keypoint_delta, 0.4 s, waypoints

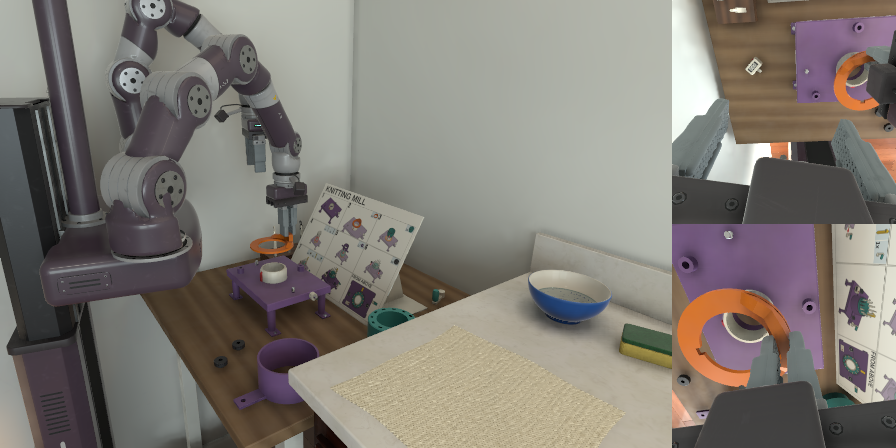R -121 394 1115, 0 100 0, 80 0 59, 11. L -215 241 1220, 0 100 0, 37 0 -93, 94. Base. Camera 599, 0 32 95, 100 -1 0

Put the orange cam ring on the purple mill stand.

R506550497508500507490500494 L499500499501499501501499501 B500500500
